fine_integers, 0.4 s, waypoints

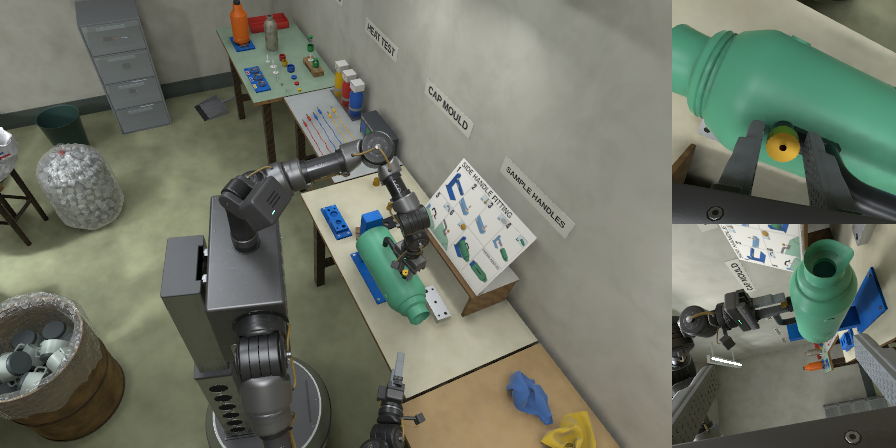R 442 -186 238, 36 93 0, 0 0 -100, 110. L 544 128 249, 0 0 -100, -44 90 0, 33. Base. Camera 145 -686 1505, 12 64 -76, 99 -15 3
44246,-18632,23784,-15476,2925,-2878,11000,54431,12819,24888,-7061,30585,24,3275,0,0,0

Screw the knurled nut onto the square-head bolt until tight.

44343,-18544,23803,-15346,2935,-2821,11000,54431,12819,25688,-12933,28610,33,3276,-1,0,7
